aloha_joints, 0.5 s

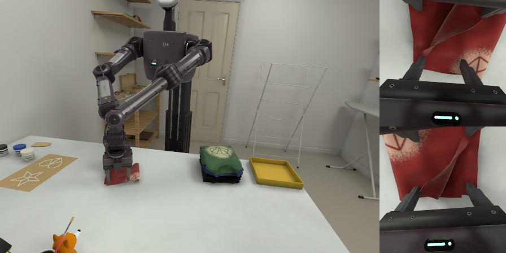R joints 59 3 -97 53 -59 -18 89, 482 14 15, 4 7 -100, 73 -68 -2, 94. L joints 69 -2 -123 32 -54 19 1, 554 81 15, -6 -6 -100, -73 68 0, 71. Torso joints 826. Base. Camera 1079 661 548, -85 -40 -34, -45 89 7
[1.196, -0.029, -2.150, 0.550, -0.938, 0.324, 0.025, 0.65, 1.036, 0.059, -1.701, 0.927, -1.033, -0.311, 1.552, 0.86, 0.826, 0.000, 0.000, 0.000]

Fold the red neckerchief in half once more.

[1.189, -0.041, -2.159, 0.529, -0.941, 0.337, 0.022, 0.65, 1.030, 0.055, -1.701, 0.931, -1.032, -0.319, 1.558, 0.90, 0.826, 0.000, 0.000, 0.000]
